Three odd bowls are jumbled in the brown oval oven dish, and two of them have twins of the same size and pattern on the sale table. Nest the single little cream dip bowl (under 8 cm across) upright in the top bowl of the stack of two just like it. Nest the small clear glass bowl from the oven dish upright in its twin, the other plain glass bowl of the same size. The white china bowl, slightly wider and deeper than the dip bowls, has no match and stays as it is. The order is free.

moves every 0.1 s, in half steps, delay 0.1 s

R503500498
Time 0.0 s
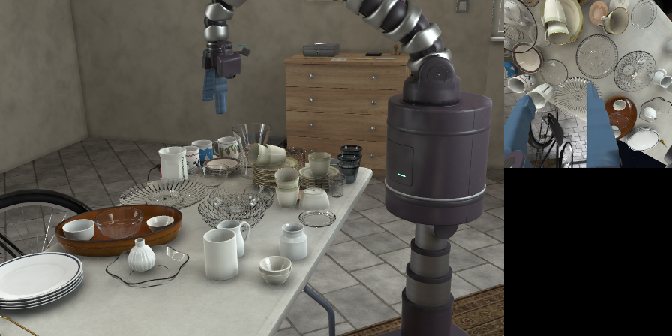C519 R473605697501600500537500407116e524502685

R498504489
R490514476499502503496
R482526457497502506500
R472536440496504509496
R463540429497504511500
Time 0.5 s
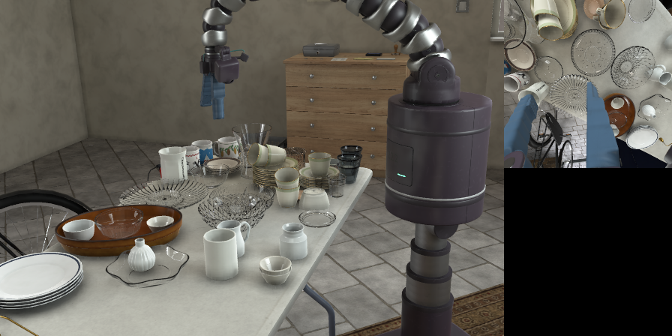C519 R470609691499600498536499407110e523504682

R461546421497506511497
R460548415496506514500
R461550416495506515496
R461548416495504515500
R462548418494504513497
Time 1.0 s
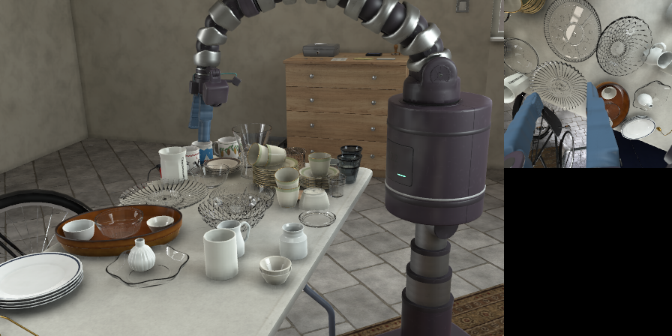C519 R459621669489599496531500405102e518511670

R459546417495506515500
R461550416494506513500
R461550416495504512500
R460552419495504512495
R458554420496504514500
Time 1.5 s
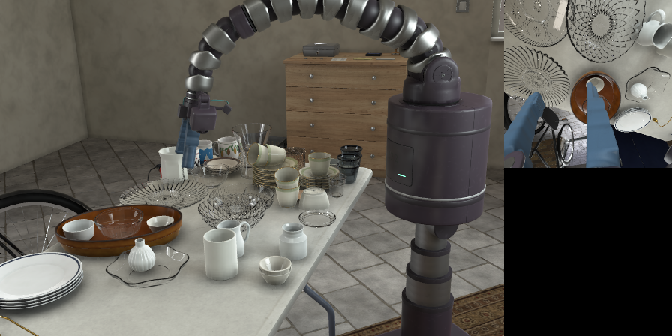C519 R447635647480598493528498404097e512523657

R457556426495506515496
R458558432495506515500
R460558440495506515500
R468556456495504515500
R472542472494504513500
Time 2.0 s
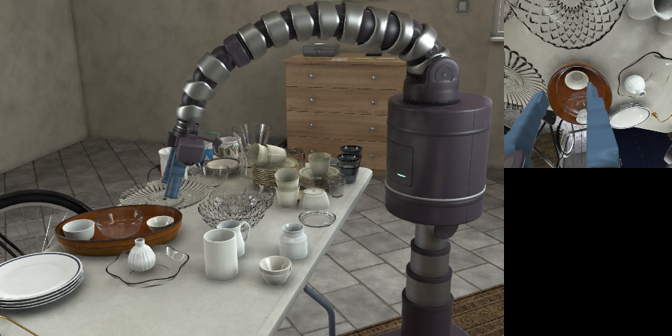C519 R436650629470595491523497403091e508540644

R486528487496502509500
R494512497
hold
hold
R502500499
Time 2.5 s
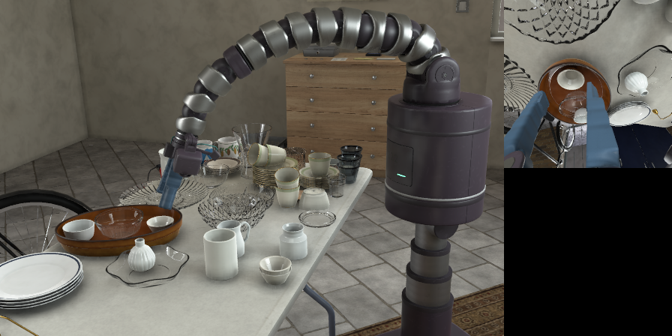C519 R433655627465593489522497402091e507546642

hold
hold
R503502498
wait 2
R503502501
R499516503
R493534504
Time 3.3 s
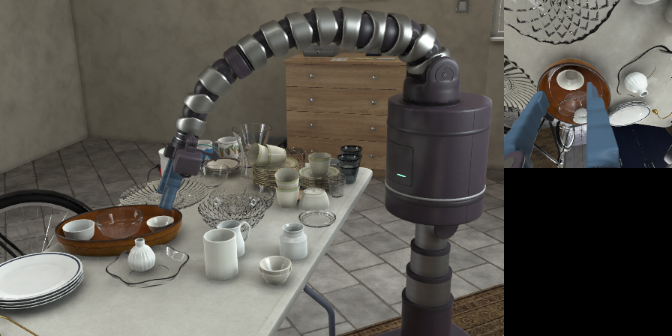C519 R433656626465593489522497402091e507546642

R485548502
R481554499
R486556499
R486542496
R493536495
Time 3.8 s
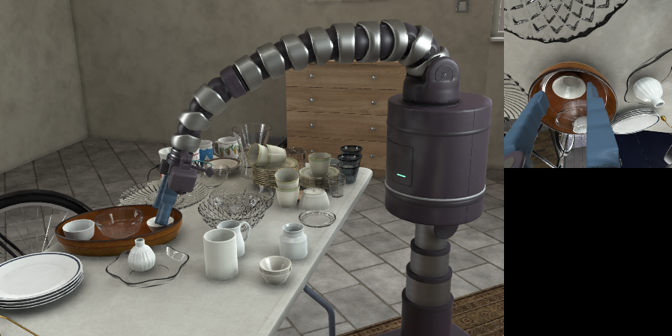C519 R429668627466593489522496402091e504561643

R491526496
R496520498
R497514499
R497506499
hold
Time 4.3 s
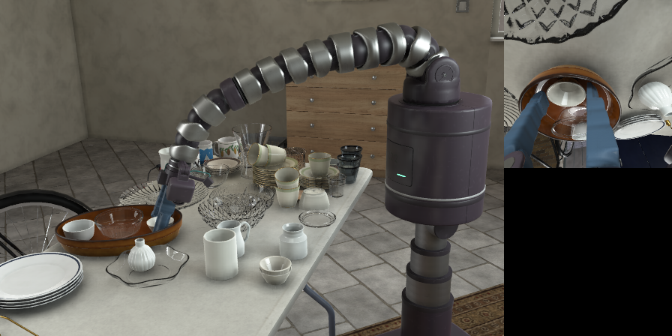C519 R427674626465593489522496402091e504570642

R502498499500502500475
R502498499
hold
hold
hold
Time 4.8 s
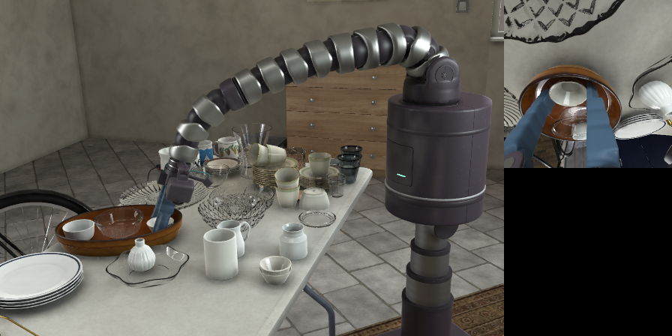C519 R427674626465593489521497402078e504570642

hold
R502484499
R502464499
R503436498500498500500
R510418494502496499500
R516402488501494497500
R526398478501492497500
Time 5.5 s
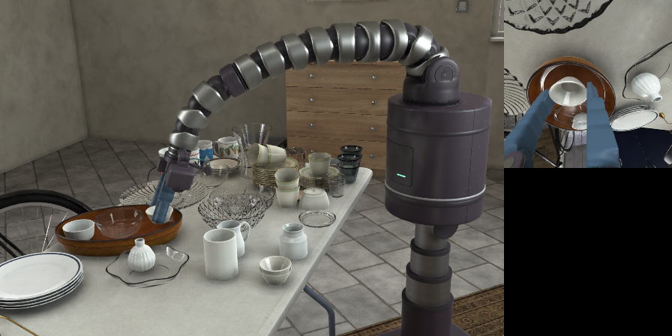C519 R427662625464593489522497403078e505557642

R548416458501490497500
R565440441501490497500
R578468427501492497500
R586484422501492497500
R588494421499492498500
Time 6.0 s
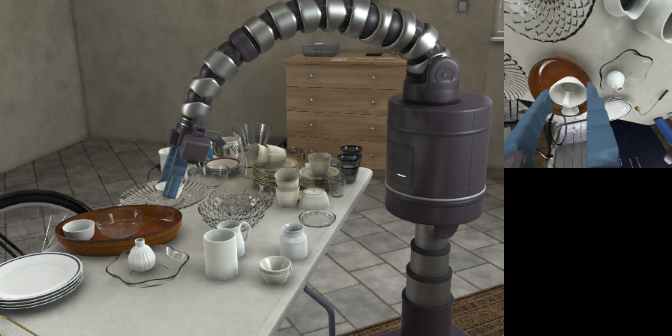C519 R440643614465593486529497404078e513533635

R589500423500492496500
R585500423499494498500
R586502422501492497500
R588502421501492497500
R586500422499492498500
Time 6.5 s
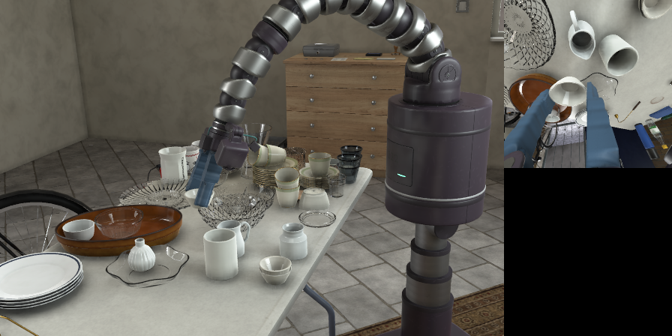C519 R464642594466593484535497407078e526524619

R587502426499492498500
R586502425499492498500
R587502424501494497500
R586502425499494498500
R585506423499492498500
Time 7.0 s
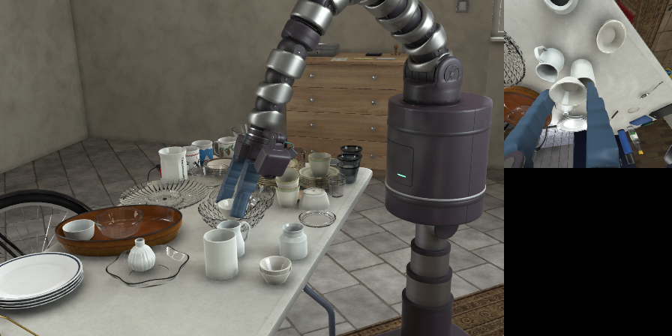C519 R487642574468593483541497409078e541520602

R583516428499492498500
R577534437499492498500
R567548445499492498500
R544550465499492498500
R522542482
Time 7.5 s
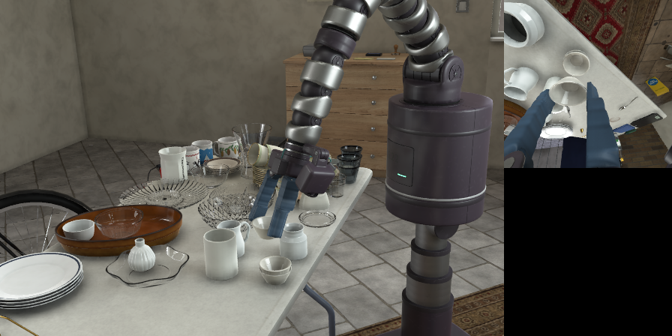C519 R507649555469593481547497412078e555524585

R507524496
R503508501
hold
hold
hold
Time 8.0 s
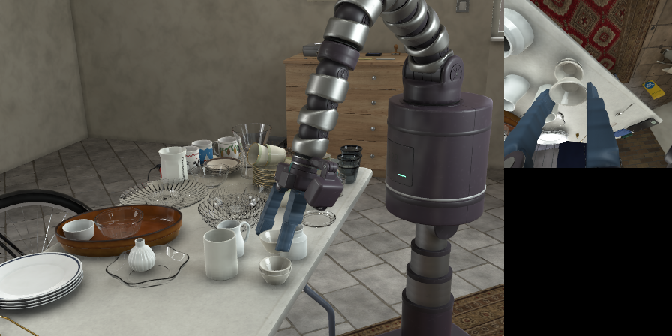C519 R510654552470593479549496413078e555528583

hold
R500502504
R500502507
hold
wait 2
R499512503
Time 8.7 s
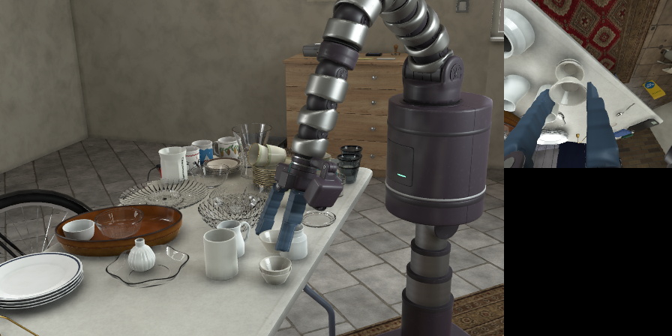C519 R510654553470593479549496413078e555528584

R500526504
R500538504
R500542504
R499542503
R501540502
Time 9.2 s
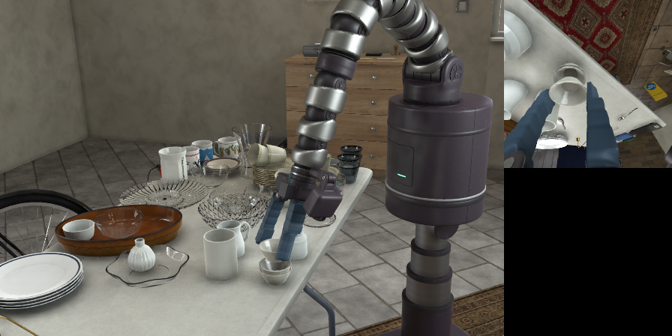C519 R510662553471593480549497413078e553535583

R501532502
R501522502
R501512502
R501510502
hold
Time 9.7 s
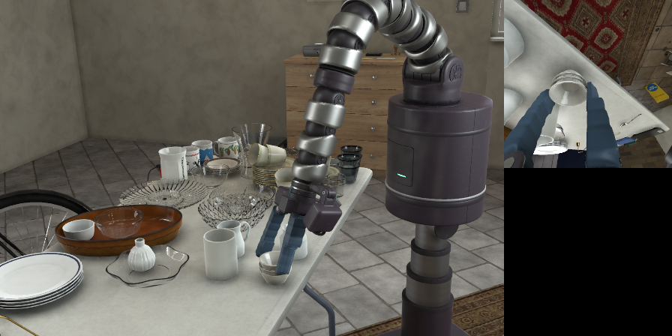C519 R510670553470593480549496413078e551542582

hold
R501500502
hold
hold
hold
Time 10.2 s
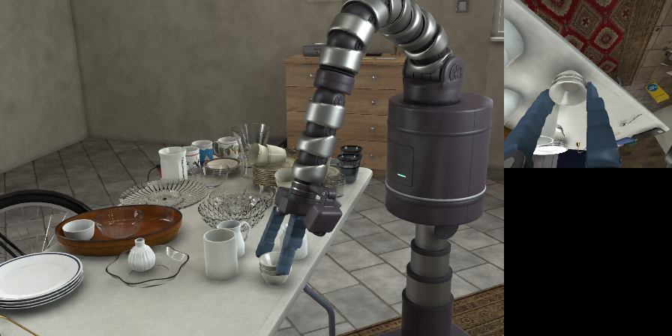C519 R510670553470593480549497413078e551542582

R501500502500500500512
hold
hold
hold
R501494502
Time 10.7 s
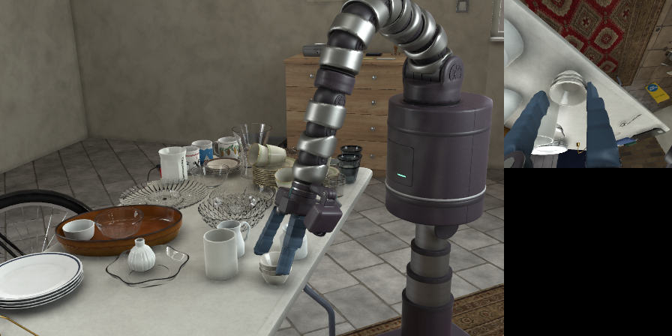C519 R510670553470593480549497413090e551542582

R502478499
R500456500497504499497
R494434506495512499500
R489426513492522498494
R481432518490530499500
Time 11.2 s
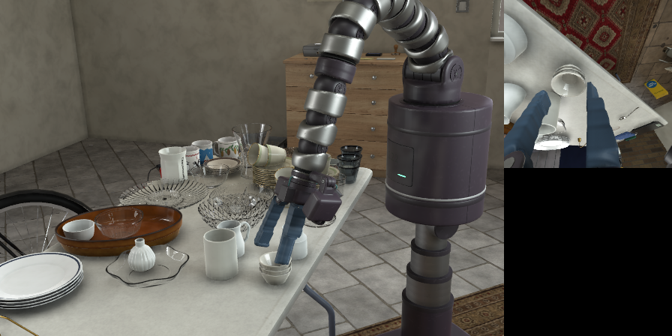C519 R509661553470593479545494411087e552534584

R472444523487534498495
R462460534487534498500
R450468545487534498495
R438476557487534498500
R428484567487536498496
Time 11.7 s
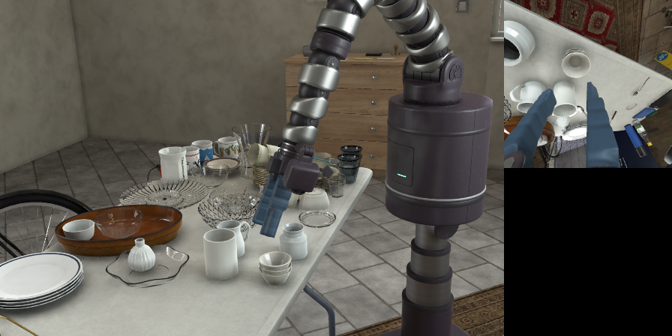C519 R501647561465591478517483403073e551523592

R423492575488532500500
R421496576488532500495
R426498571488532500500
R426498568487534501495
R428500567487534501500
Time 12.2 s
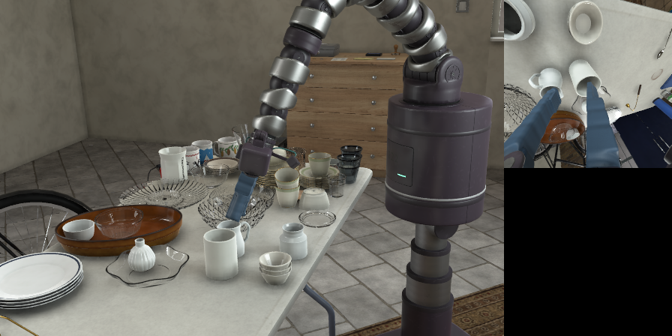C519 R480644579460589479486472405064e537523608

R431500568487534498495
R431502568487536498500
R431502568486536499496
R433502567487534501500
R431500568487534501495
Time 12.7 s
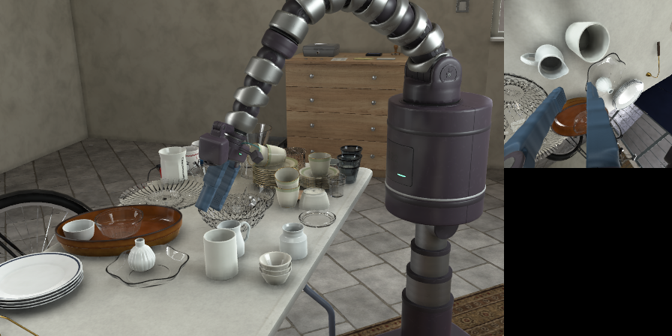C519 R460644597456588482456461419051e526527621

R429498565487534501500
R428500567486534499496
R428502567486530499500
R425504569487530501495
R418506571487532501500
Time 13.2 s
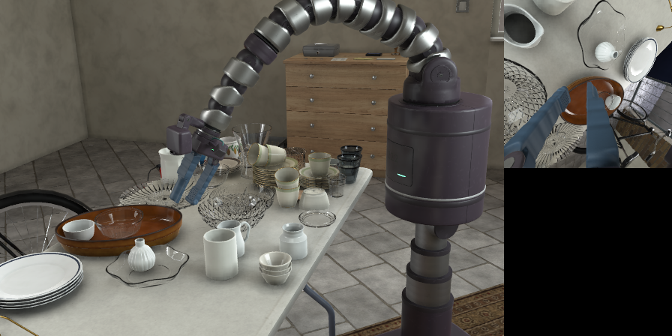C519 R441645615452587486433454442042e518534634

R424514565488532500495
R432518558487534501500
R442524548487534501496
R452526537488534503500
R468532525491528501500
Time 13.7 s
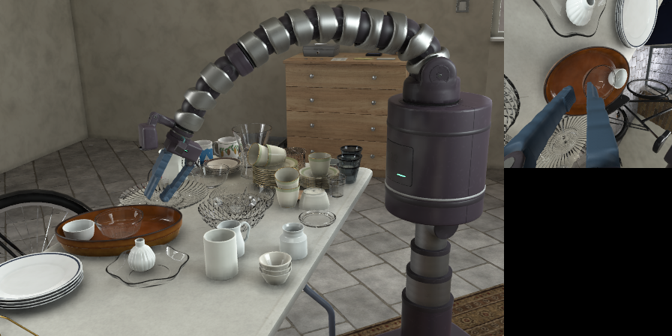C519 R421648631451586490418450472028e507546647

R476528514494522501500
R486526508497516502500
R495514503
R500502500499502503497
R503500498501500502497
